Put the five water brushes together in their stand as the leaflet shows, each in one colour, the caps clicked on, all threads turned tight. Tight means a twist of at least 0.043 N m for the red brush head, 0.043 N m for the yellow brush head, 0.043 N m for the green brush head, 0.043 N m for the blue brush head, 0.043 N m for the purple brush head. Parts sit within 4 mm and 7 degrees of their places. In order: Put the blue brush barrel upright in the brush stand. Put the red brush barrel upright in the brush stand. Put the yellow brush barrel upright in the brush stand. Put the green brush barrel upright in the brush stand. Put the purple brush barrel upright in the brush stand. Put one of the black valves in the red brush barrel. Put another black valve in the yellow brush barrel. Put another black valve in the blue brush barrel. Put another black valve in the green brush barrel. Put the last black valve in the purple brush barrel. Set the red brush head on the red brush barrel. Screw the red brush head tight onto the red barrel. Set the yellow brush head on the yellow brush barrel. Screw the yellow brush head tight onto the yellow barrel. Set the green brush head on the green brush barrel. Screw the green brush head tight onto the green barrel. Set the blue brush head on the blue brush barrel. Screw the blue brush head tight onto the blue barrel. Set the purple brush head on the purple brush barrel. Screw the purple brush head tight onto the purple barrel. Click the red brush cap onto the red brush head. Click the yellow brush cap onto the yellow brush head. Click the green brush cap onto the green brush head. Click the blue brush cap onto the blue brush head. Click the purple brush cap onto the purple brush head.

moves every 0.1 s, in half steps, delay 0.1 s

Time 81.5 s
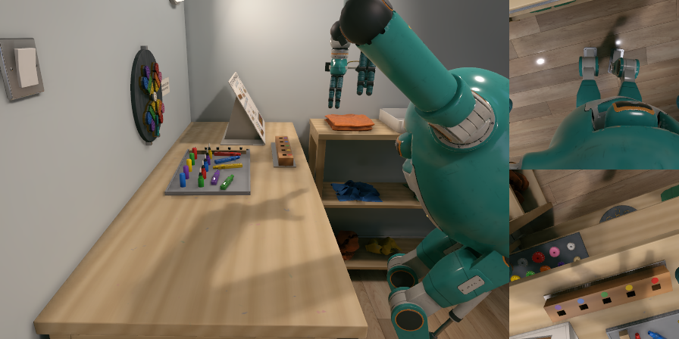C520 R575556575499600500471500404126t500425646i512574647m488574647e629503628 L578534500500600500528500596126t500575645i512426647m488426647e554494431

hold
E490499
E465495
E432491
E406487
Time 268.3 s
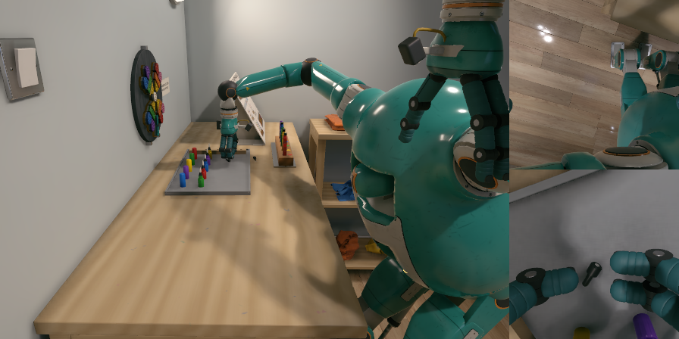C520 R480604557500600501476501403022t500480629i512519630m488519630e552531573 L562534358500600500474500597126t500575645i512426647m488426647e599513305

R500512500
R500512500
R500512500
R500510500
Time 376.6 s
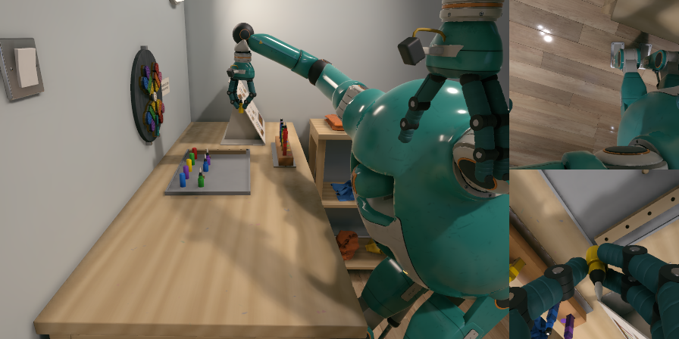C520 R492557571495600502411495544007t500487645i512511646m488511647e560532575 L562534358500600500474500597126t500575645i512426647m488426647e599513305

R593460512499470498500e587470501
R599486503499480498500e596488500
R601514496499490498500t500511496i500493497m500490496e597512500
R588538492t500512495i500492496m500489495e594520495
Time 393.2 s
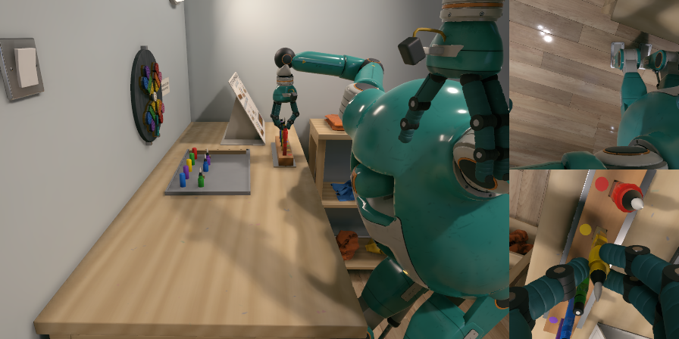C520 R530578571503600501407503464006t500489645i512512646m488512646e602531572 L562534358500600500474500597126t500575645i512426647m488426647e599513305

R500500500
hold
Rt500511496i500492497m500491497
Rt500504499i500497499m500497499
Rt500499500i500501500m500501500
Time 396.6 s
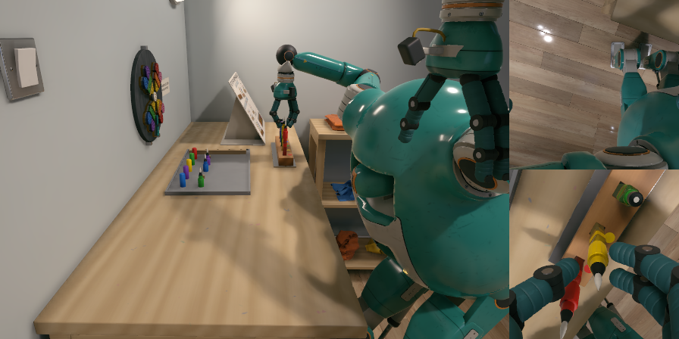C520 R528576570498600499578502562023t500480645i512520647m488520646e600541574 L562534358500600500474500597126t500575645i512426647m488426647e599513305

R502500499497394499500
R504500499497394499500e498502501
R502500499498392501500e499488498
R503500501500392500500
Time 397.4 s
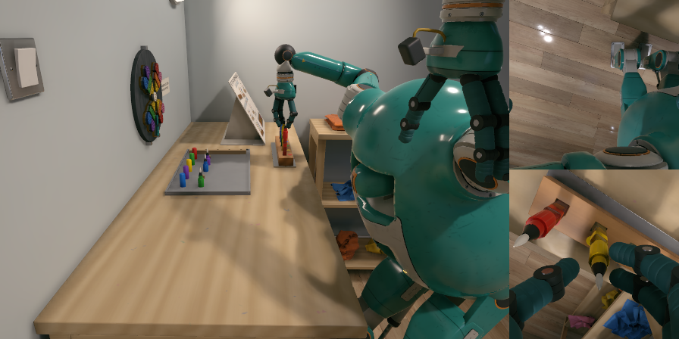C520 R529576570502600498437502578023t500480645i512520647m488520646e599540574 L562534358500600500474500597126t500575645i512426647m488426647e599513305

R501512502500398500500
R499512503500426500500
R500508500499454498500
R500502500500478500500
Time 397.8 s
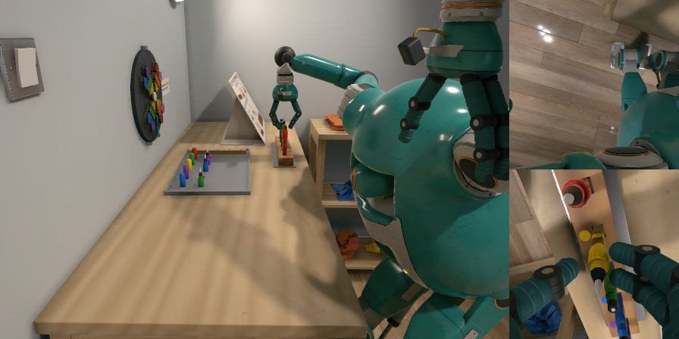C520 R530577570503600500402502519023t500480645i512520647m488520646e599542574 L562534358500600500475500597126t500575645i512426647m488426647e599513305

R500500500
R500500500500500500500
hold
Rt500503501i500495500m500496500
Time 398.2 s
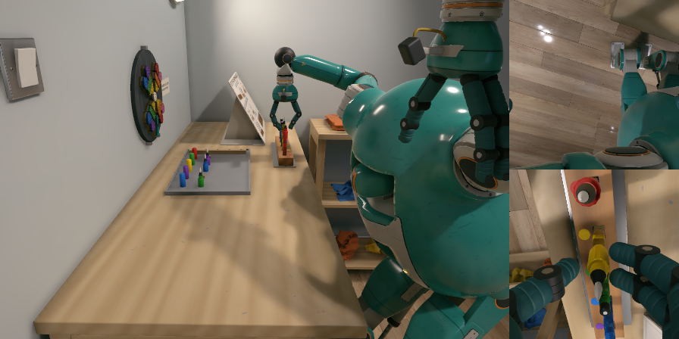C520 R530578570503600500400503509023t500480645i512520647m488520646e599543574 L562534358500600500474500597126t500575645i512426647m488426647e599513305

Rt500504501m500495500
Rt500504500i500494500m500495500
Rt500505500i500494500m500495500
Rt500505500i500494500m500495500
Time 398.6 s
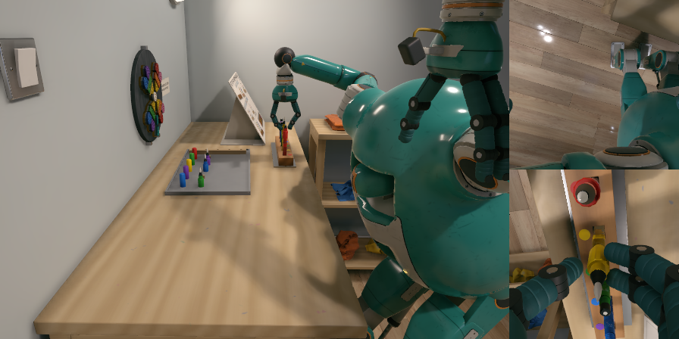C520 R530578570503600500400503509015t500483646i512515647m488515647e599543574 L562534358500600500474500597126t500575645i512426647m488426647e599513305

Rt500505500i500494500m500495500
Rt500503499i500497499m500498499
Rt500509496i500493497m500494497
Rt500515492i500489494m500489495
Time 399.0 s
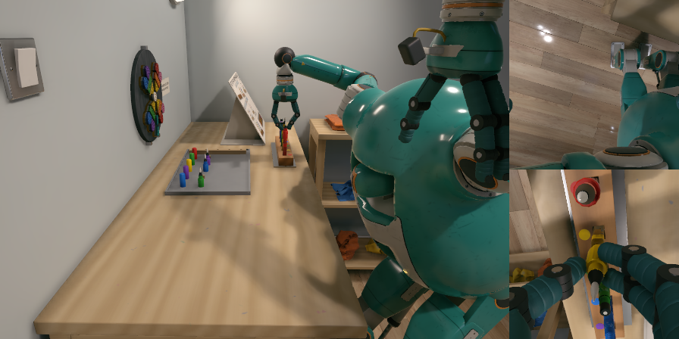C520 R530578570503600500400503509009t500486646i512511647m488513647e599543574 L562534358500600500474500597126t500575645i512426647m488426647e599513305

Rt500516492i500488494m500488495
R500500500500502500500i500488494m500488495
R500500500500520500500i500488495
R502500499500542500500t500515493e508488497
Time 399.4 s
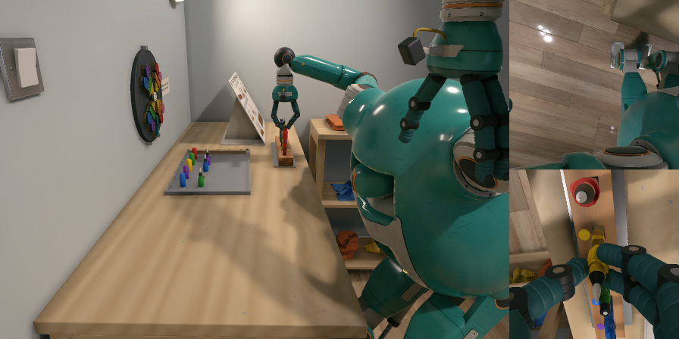C520 R529578570503600500401503511006t500488645i512510646m488512646e599543574 L562534358500600500474500597126t500575645i512426647m488426647e599513305

R501500497500570500500
R499500498502594499500
R497500499502604499500
R497500499503608501500e509476495
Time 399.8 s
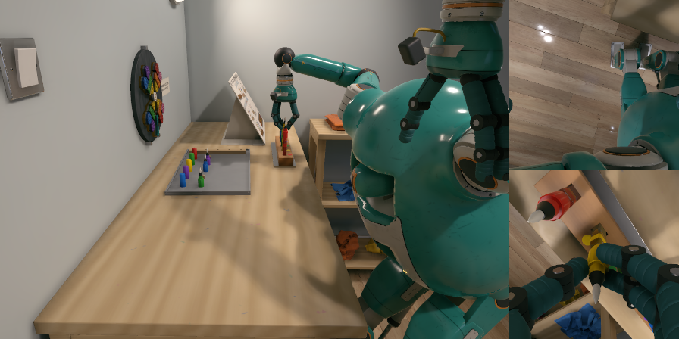C520 R529578570503600499423503563006t500488645i512510646m488512646e599540574 L562534358500600500474500597126t500575645i512426647m488426647e599513305

R499500498503608501500
R499500498500606500500
R497500499500606500500
R497500499503606501500e504500499
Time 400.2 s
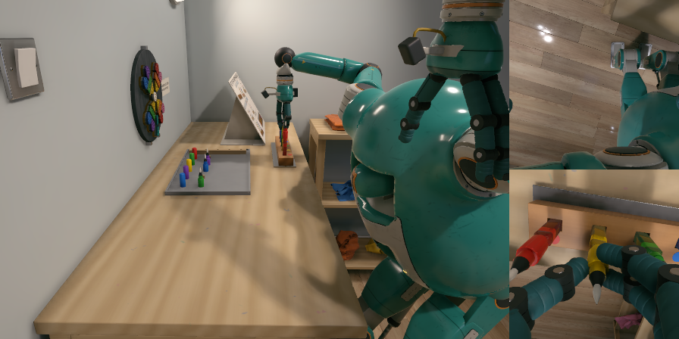C520 R529578570501600497491503600006t500488645i512510646m488512646e601535573 L562534358500600500474500597126t500575645i512426647m488426647e599513305

R498500501503608501500
R498500501503608501500
R498500501502606499500e501508502
R498500501500606500500
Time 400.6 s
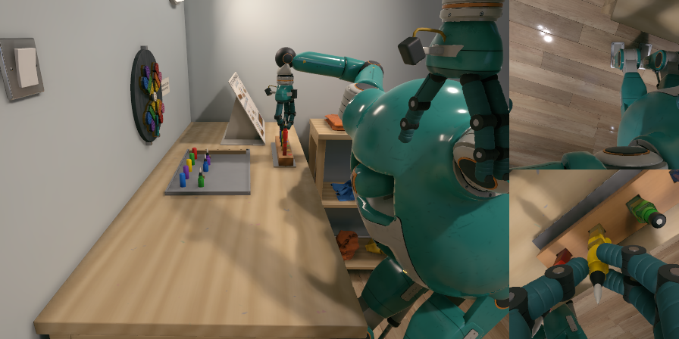C520 R529578570500600498564502576006t500488645i512510646m488512646e602533572 L562534358500600500474500597126t500575645i512426647m488426647e599513305

R499502503501608502500
R501500502502608499500e504508501
R501500502502606499500
R499500503502606499500
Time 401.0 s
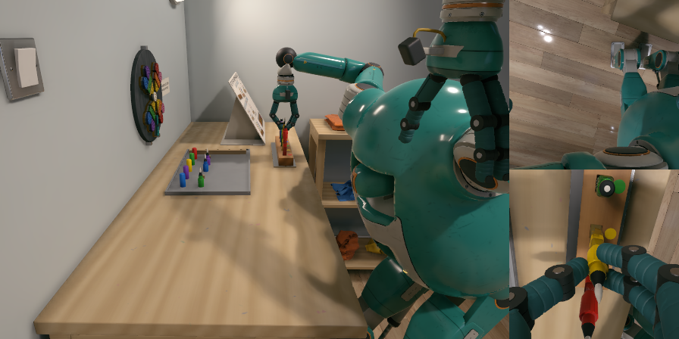C520 R528578570498600499600502508006t500488645i512510646m488512646e602535572 L562534358500600500474500597126t500575645i512426647m488426647e599513305

R501500502502608499500e500500500
R501500502503608501500e499514503
R501500502503606501500
R503500501502606499500e504490499
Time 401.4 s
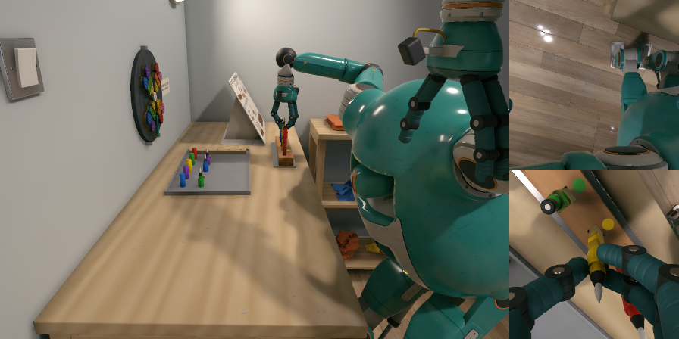C520 R528578571498600501575502434006t500488645i512510646m488512646e602536572 L562534358500600500474500597126t500575645i512426647m488426647e599514305

R502500499502608499500e497506503
R503500501503608501500
R503500501503606501500
R502500499500606500500e500496500
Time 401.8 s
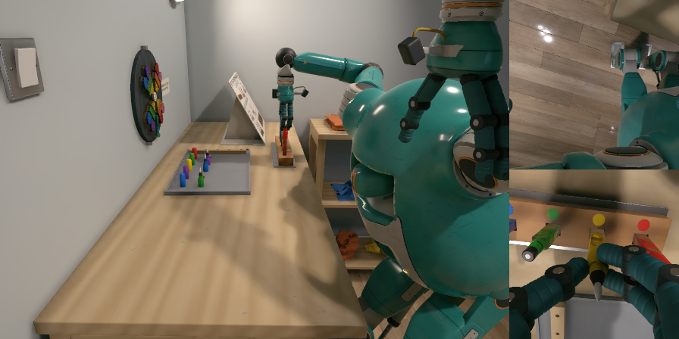C520 R529578571500600503506503400006t500488645i512510646m488512646e602535572 L562534358500600500475500597126t500575645i512426647m488426647e599513305

R502500499500606500500e497510503
R502502499502608499500
R502502499502608499500
R501500497502602499500
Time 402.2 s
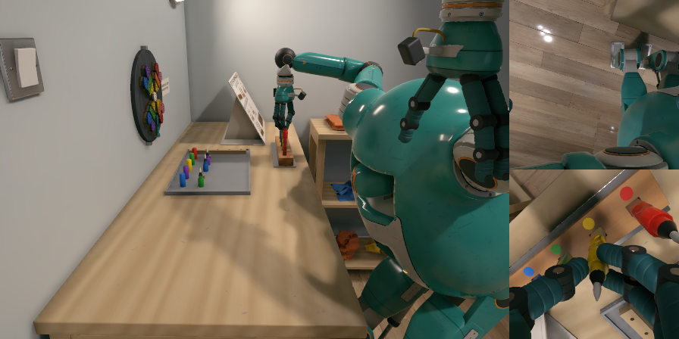C520 R529578571502600502433503426006t500488645i512510646m488512646e602534572 L562534358500600500474500597126t500575645i512426647m488426647e599513305

R501500497502576499500
R500500500501546502500
R500500500500520500500
R500500500500506500500
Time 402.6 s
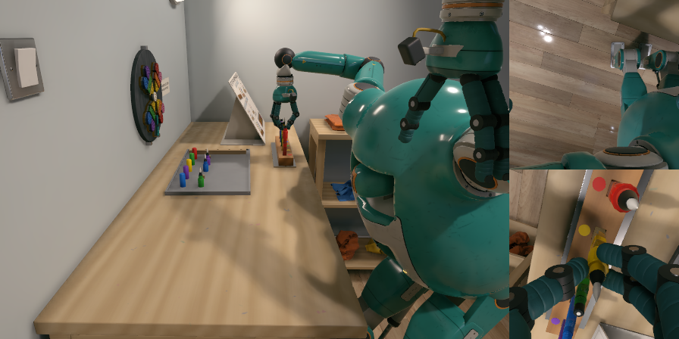C520 R530578570502600501406502466006t500488645i512510646m488512646e602530572 L562534358500600500474500597126t500575645i512426647m488426647e599513305

R500500500
hold
Rt500511495i500491496m500491496
Rt500504499i500497499m500497499
Rt500499500i500501500m500501500
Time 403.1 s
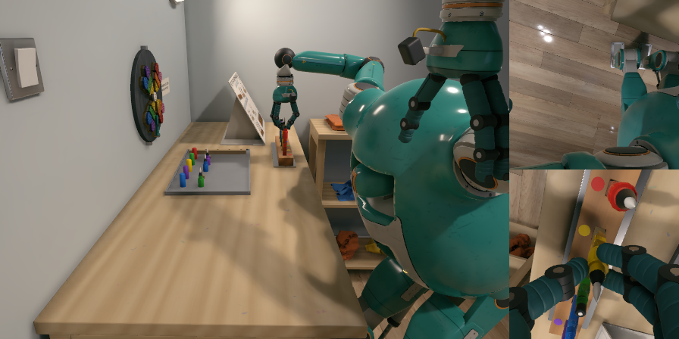C520 R529578570502600501406503467006t500488645i512510646m488512646e602530572 L562534358500600500474500597126t500575645i512426647m488426647e599513305

Rt500498500i500502500m500502500
Rt500497500i500503500m500503500
Rt500496500i500504500m500504500
Rt500495500i500508500m500507500
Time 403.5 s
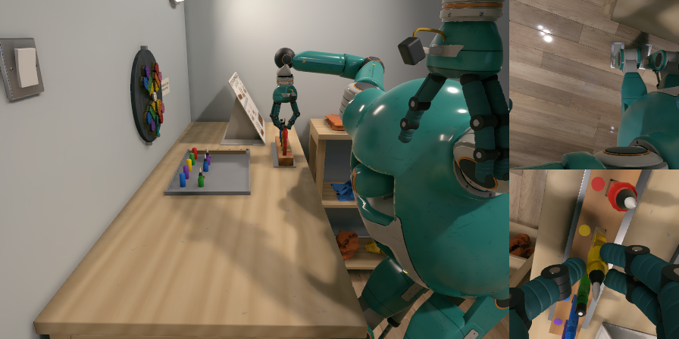C520 R530578570502600501406503467013t500484645i512513647m488514646e602530571 L562534358500600500474500597126t500575645i512426647m488426647e599513305

Ri500506500m500505501
hold
Rt500499500
R500500500500496500500
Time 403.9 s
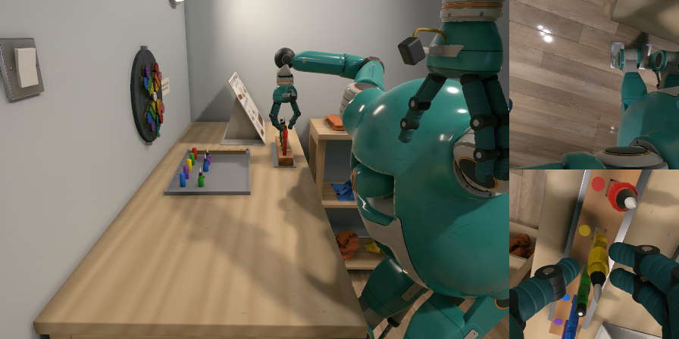C520 R530578570502600501406503467023t500480645i512519647m488520647e602530572 L562534358500600500474500597126t500575645i512426647m488426647e599513305

R500496500500480500500
R500492500500460500500
R498490501500430500500
R499490503497406499500
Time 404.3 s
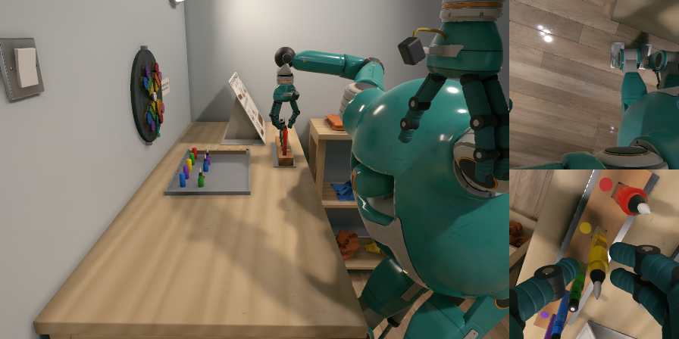C520 R530577570502600502415503447023t500480645i512520647m488520647e602531572 L562534358500600500474500597126t500575645i512426647m488426647e599513305

R499492503497396499500
R498496501500394500500
R498500501500392500500
R498500501499392498500
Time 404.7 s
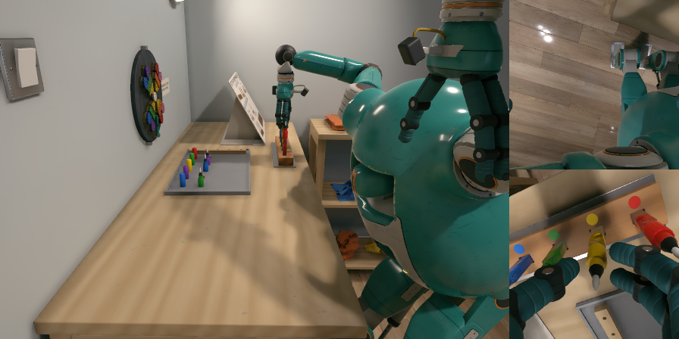C520 R529576571500600503476503403023t500480645i512520647m488520647e601536573 L562534358500600500474500597126t500575645i512426647m488426647e599513305

R498500501499394498500
R497500499497394499500
R499500498497394499500e500506500
R499500498500392500500e508494497
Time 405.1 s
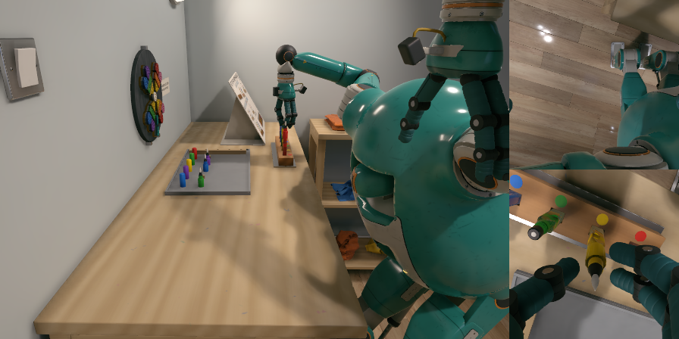C520 R529576571499600502552502415023t500480645i512520647m488520647e600541574 L562534358500600500474500597126t500575645i512426647m488426647e599513305

R499500498500392500500
R499500498498394501500e498508501
R497500499497394499500e502494499
R499500498500394500500
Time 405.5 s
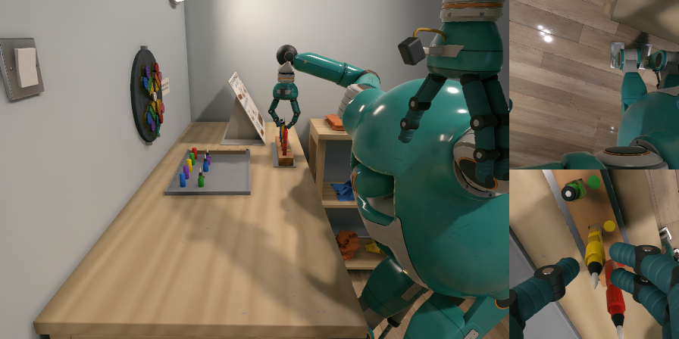C520 R528576570498600500597502477023t500480645i512520647m488520647e600541574 L562534358500600500474500597126t500575645i512426647m488426647e599513305

R501500497500392500500
R501500497497392499500e502494499
R500500500497394499500e506484498
R501500497500392500500
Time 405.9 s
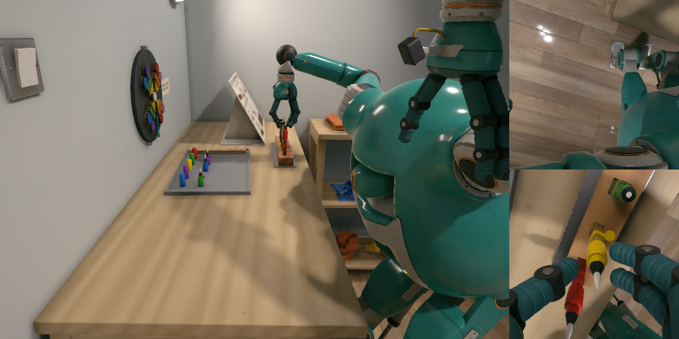C520 R529576570498600498584502554023t500480645i512520647m488520647e600541574 L562534358500600500474500597126t500575645i512426647m488426647e599513305

R501500497500394500500e498502501
R502500499497394499500e502492499
R502498499497392499500
R502498499498392501500e494506502
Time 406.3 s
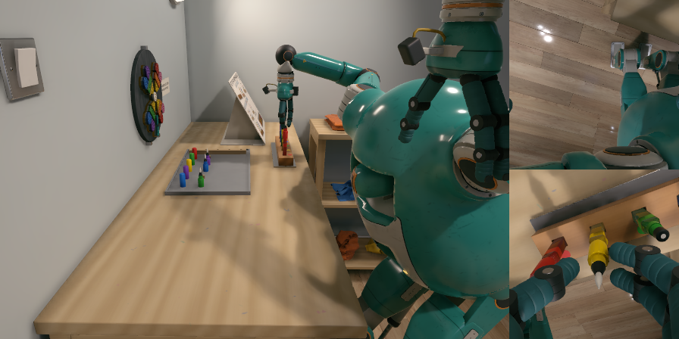C520 R529576570500600498521502598023t500480645i512520647m488520647e600540574 L562534358500600500474500597126t500575645i512426647m488426647e599513305

R501500502498394501500e504490499
R503500501500394500500
R503500501500392500500e496502501
R501502502499394498500e502490499
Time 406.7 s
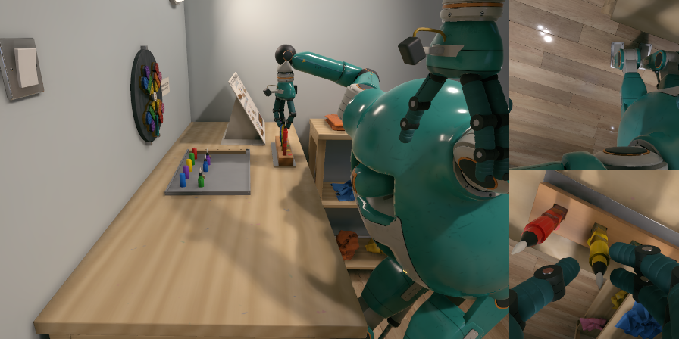C520 R529576570501600498445502583023t500480645i512520647m488520647e600540574 L562534358500600500474500597126t500575645i512426647m488426647e599513305

R501506502499394498500
R503512501497398499500e496512501
R501510502498424501500
R500508500500454500500
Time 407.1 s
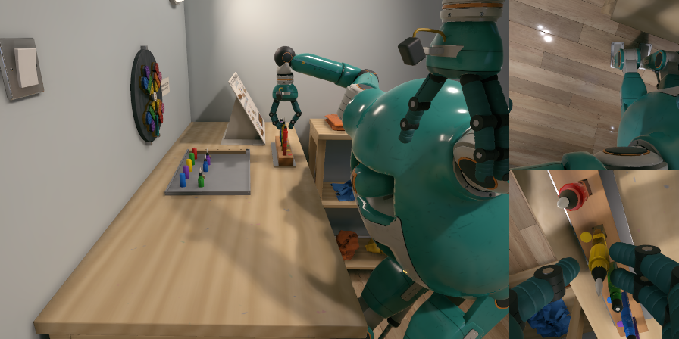C520 R530577570503600499403503523023t500480645i512520647m488520647e599541574 L562534358500600500474500597126t500575645i512426647m488426647e599513305

R500504500500478500500
hold
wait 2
Rt500505500i500495500m500494500
hold
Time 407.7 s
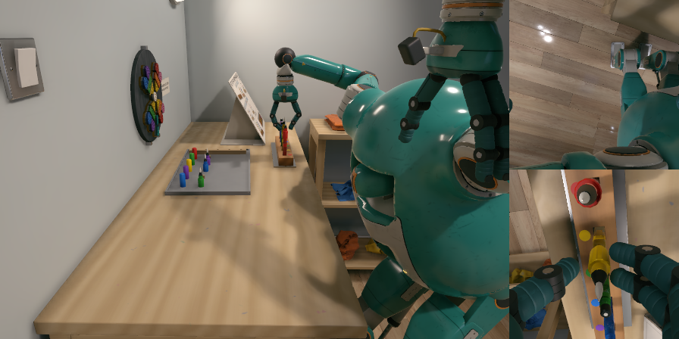C520 R530578570502600500400502509023t500480645i512520647m488520647e599542574 L562534358500600500474500597126t500575645i512426647m488426647e599513305

Rt500505500i500495500m500494500
Rt500505500i500495500m500494500
Rt500505500i500495500m500494500
Rt500500499i500495500m500499499
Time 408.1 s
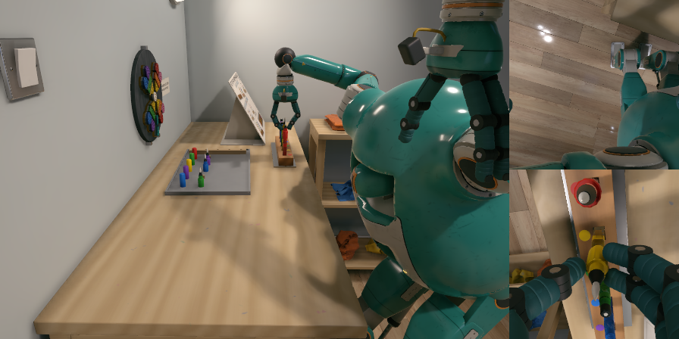C520 R530578570502600500400502509012t500485646i512514647m488514647e599542574 L562534358500600500474500597126t500575645i512426647m488426647e599513305

Rt500502499i500499499m500497498
Rt500508497i500495498m500493497
Rt500514494i500492496m500489496
Rt500513495
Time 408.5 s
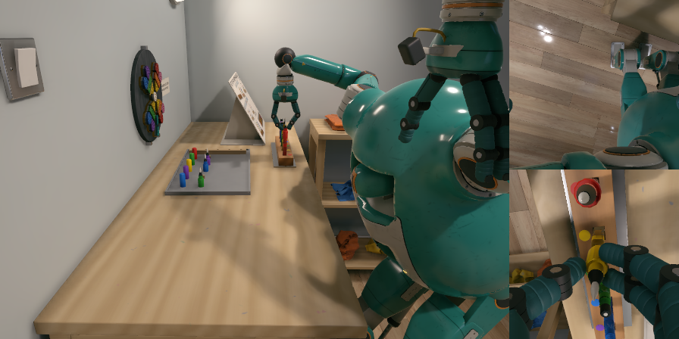C520 R530578570502600500400502509009t500486645i512512647m488513647e599542574 L562534358500600500474500597126t500575645i512426647m488426647e599513305

R500500500500510500500
R500500500500530500500
R499500498500558500500
R499500498502584499500
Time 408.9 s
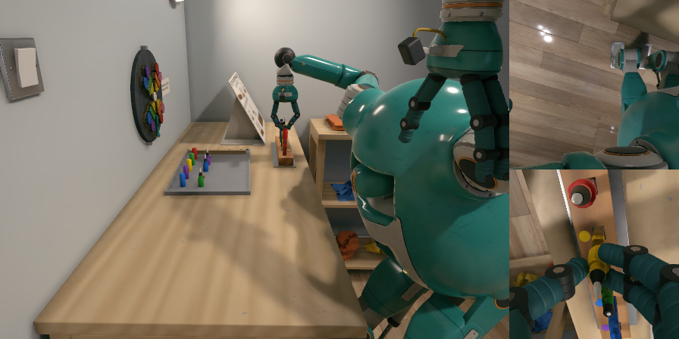C520 R530578570502600500402502519007t500488645i512511646m488512647e599542574 L562534358500600500474500597126t500575645i512426647m488426647e599513305

R499500498502600499500e507476495
R499500498501606502500i500492497m500489496
R499500498501606502500t500513494i500490496m500488495
R499500498502608499500t500515493i500489496m500487495
